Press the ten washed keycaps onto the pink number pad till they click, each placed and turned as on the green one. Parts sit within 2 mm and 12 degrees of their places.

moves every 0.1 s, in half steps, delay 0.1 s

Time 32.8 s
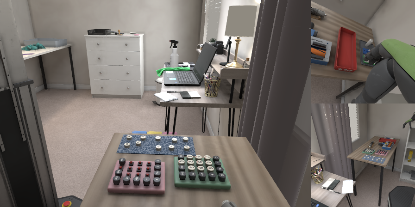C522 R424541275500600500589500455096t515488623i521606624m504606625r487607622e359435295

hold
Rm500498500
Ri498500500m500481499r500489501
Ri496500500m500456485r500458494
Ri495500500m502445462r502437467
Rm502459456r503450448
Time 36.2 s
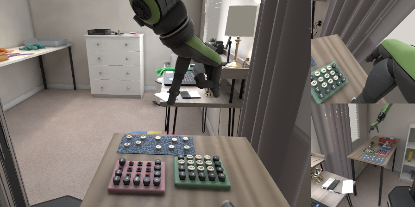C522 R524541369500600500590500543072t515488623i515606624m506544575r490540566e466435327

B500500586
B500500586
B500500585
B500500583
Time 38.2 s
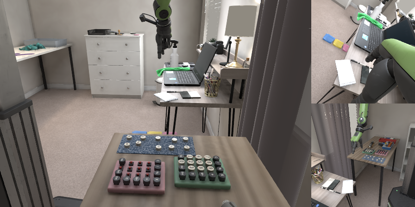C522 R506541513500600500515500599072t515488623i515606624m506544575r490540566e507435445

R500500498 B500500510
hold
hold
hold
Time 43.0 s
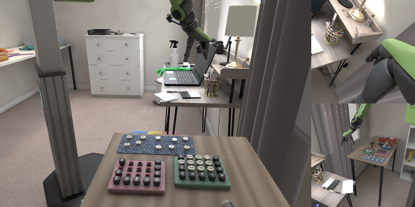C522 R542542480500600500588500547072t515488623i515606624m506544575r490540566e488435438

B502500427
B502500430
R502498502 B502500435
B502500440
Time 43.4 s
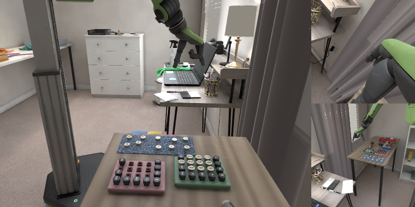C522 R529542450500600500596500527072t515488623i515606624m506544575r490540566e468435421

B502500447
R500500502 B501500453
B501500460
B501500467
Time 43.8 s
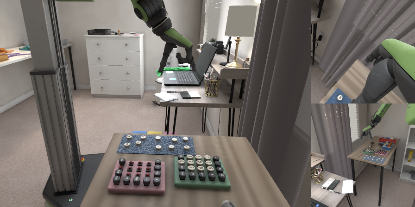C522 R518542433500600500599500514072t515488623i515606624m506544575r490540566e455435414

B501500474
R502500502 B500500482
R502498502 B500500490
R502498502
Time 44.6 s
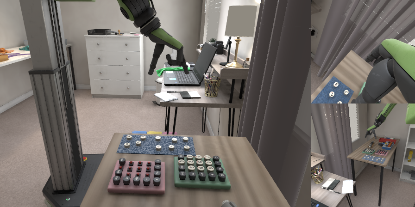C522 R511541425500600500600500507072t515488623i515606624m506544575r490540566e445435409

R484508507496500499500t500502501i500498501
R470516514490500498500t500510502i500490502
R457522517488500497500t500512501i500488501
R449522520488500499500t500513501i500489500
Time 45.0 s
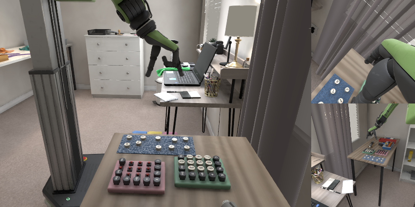C522 R506544427501600495600499507060t515495624i515596627m506544575r490540566e441438407

R445522519486500499500
R445520519486500499500i500491499
R452516516490500500500t500503498i500488500
R460512514491500502500t500507499i500487500
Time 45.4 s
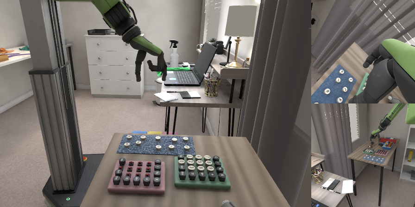C522 R495549431502599485600499507044t515504625i516583625m506544575r490540566e430447405

R478506508t500510499i500488500
Rt500511500i500490500
R500500500500500500500t500511500i500495500
R500500500t500510500i500496500
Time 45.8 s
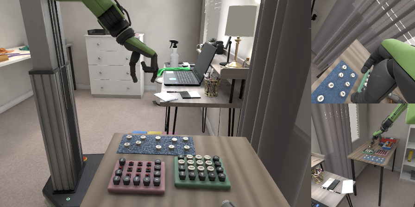C522 R492550431501598483600500507027t515515624i516571625m506544575r490540566e428448405

Rt500499500
Rt500503500i500492499m500500498r500500498
Rt500504500i499499500m500500499r500500499
Rt500505500m500500501r500500501
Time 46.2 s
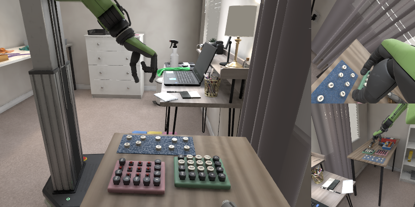C522 R492550431501598483600500507018t515522624i516566625m506544573r490540565e428448404

R500504500502494500500t500502500i500501500m500500501r500500501
R498512502504482501500t500501500i500501500
R493520503505472503500i500501500
R487524501507462504500
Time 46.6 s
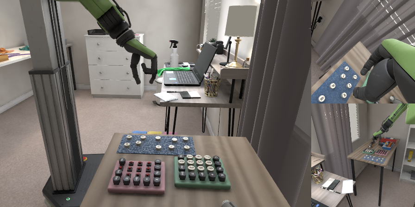C522 R491552432502599485598501519017t515524624i515568625m506544574r490540566e426450404

R484524501509454504500
R480522500511448504500
R472516496511444504500
R468508495512444503500
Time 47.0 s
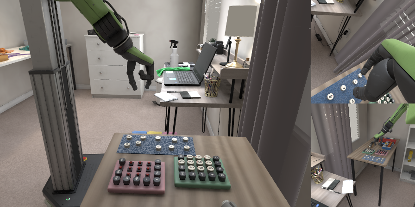C522 R487557432503600493584501554017t515524624i515568625m506544574r490540566e426450404

R464502494512448503500
R464498494512452503500
R466494495510456502500
R473492494510464502500
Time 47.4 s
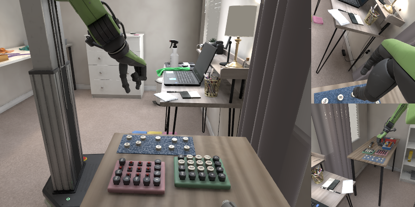C522 R479557430503600503559496580017t515524624i515568625m506544574r490540566e430447405

R480494496506476501500
R490498500504488501500
R496498501
R500498500500500502500
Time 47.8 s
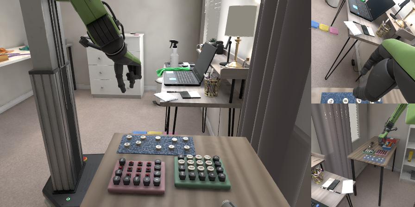C522 R476556430502600506550494587017t515524624i515568625m506544574r490540566e432447405

hold
hold
R500502502
R500510502e498510500
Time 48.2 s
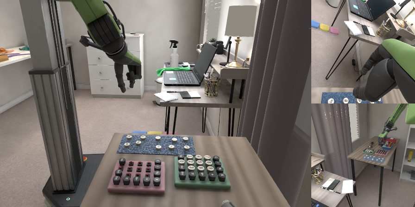C522 R477556430501600506550494587017t515524624i515568625m506544574r490540566e433446405

R500522500e498524500
R500534500e500536500
R502544500e498542500
R502554500e496546499
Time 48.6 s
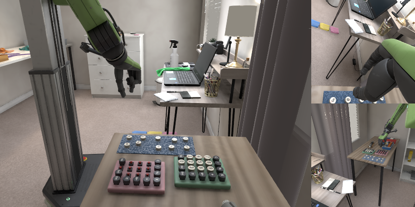C522 R476563430501600506550495586017t515524624i515568625m506544574r490540566e432453405

R502558500e496548499
R502552500e498546500
R502552500e498546500
R504550501e498544500
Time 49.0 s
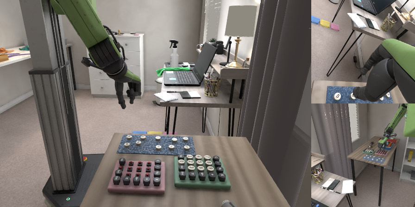C522 R476573430501600505550495586017t515524624i515568625m506544574r490540566e432463405

R504552501e498544500
R504552501e500544500
R504552501e498544500
R504552499e498544500
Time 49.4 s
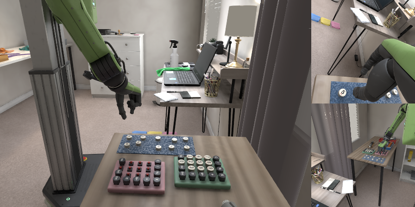C522 R476584430501600504550495586017t515524624i515568625m506544574r490540566e432473405

R504552499e498544500
R504552501e498544500
R504550501e498544500
R504550501e500544500
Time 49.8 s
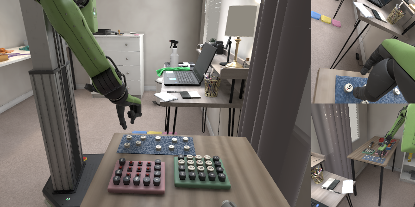C522 R476594430502600504550495586017t515524624i515568625m506544574r490540566e432483405

R504542499e502542500
R502532500e502536500
R502518500e500520500
hold
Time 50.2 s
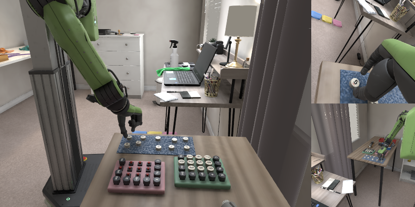C522 R477601430501600506550494587017t515524624i515568625m506544574r490540566e433491405

hold
hold
hold
R498504502498502498500
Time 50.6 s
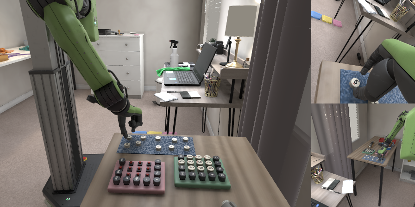C522 R477600430501600506550494586017t515524624i515568625m506544574r490540566e433491405

R495506503497502497500
R495508503495504497500
R495512503493504494500
R495516503491506494500
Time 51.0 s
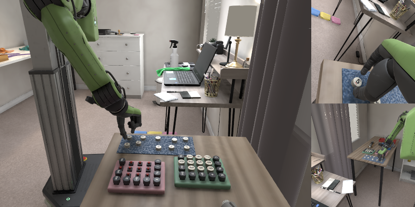C522 R476602430504600502552496585017t515524624i515568625m506544574r490540566e430492405

R497516503489506494500t500504500i500496500
R500512502491504494500t500510500
R500506502495502495500t500505500i500495500
Rt500504500i500495500
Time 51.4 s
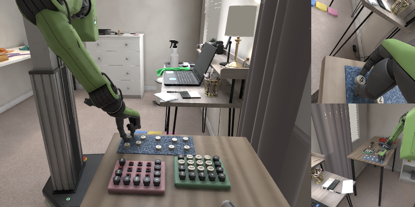C522 R476605431508600496555499584010t515529625i516565625m506543574r490540566e427494404

Rt500505500i500495500
Rt500503499i500498499
Rt500508498i501495498m500500498r500500498
R500502498502500500500t500512496i501491497m500500497r500500497
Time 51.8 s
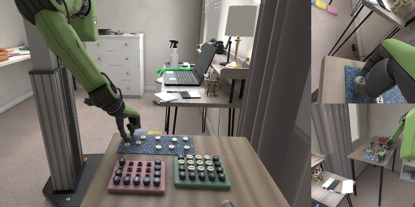C522 R476605431509600495555499584008t515529625i516562625m506544574r490540566e427493404

R500496498507500506500t500513496i501491497m500500497r500500497
R500488498510498508500i501491497m500500497r500500497
R503482497514500511500t501511497m500500497r500500497
R504478493518502512500i502490497m500500497r500500497
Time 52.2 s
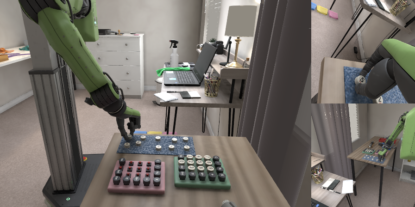C522 R476603430503600502555497584006t515532624i515562625m506544570r490540562e430492405

R509480479514506509500m500500497r500500497
R514482464511512506500
R517486448507518504500m500500497r500501497
R520488437503520503500t501507498i500493498m500500497
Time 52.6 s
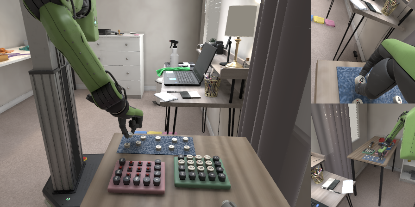C522 R478599423498599511562493578006t515532624i516562625m506544567r490541558e430492405

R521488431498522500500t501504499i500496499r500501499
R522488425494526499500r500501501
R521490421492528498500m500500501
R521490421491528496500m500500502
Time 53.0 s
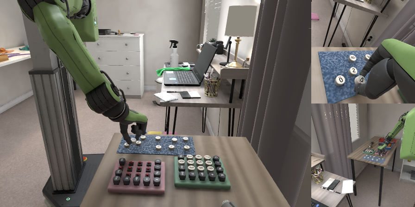C522 R483596407500600508575494566007t515531624i515562625m506544565r490542558e427493404

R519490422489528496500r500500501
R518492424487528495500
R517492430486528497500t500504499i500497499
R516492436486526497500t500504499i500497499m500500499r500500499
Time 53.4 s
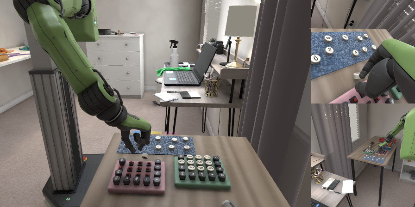C522 R487594392504600501586496551001t516535623i516558624m506544566r490542559e426494404

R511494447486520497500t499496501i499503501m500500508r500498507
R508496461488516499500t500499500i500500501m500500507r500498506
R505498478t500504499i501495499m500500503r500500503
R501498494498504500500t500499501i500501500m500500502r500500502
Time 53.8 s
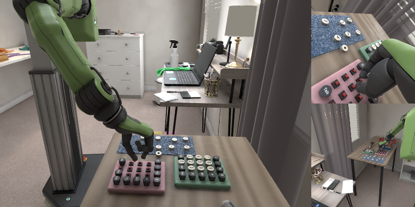C522 R489593382504600492592499539001t515535623i516559625m507544572r490540564e425495404

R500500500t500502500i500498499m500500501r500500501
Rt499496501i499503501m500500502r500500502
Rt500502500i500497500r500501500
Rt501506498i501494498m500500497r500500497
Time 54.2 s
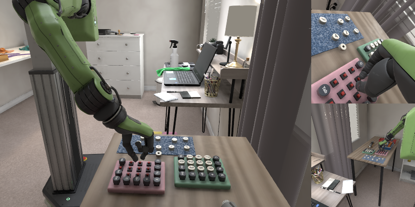C522 R489593381504600491593499538000t515535624i516557625m507543574r490541565e425494404

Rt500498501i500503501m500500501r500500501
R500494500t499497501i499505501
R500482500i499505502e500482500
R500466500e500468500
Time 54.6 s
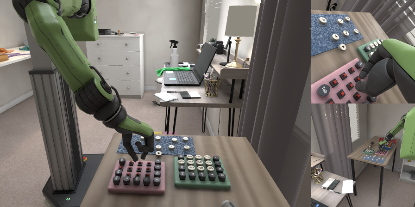C522 R489592381504600492592499538001t515535624i516559625m507543574r490541566e425493404

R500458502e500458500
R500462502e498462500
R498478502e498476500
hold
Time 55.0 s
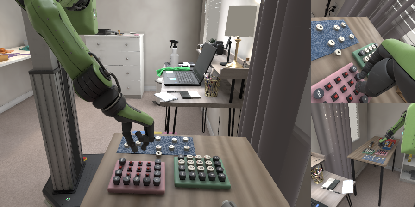C522 R489584381504600492592499538002t515535624i516559626m507543574r490541566e425486404

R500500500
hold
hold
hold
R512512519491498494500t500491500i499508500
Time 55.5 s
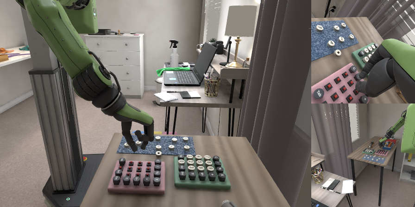C522 R489584381504600492592499538002t515535624i516559626m507543574r490541566e425486404

R524526540481496486500i499509500
R529536555474496480500
R531536566467494474500
R529536572463494474500
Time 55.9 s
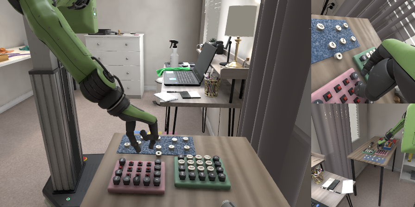C522 R494590390516596477591495541014t515526624i515567626m507544574r490541566e417494405

R530534570462496475500
R530532562467498481500
R528528549474498486500
R518518529485498493500
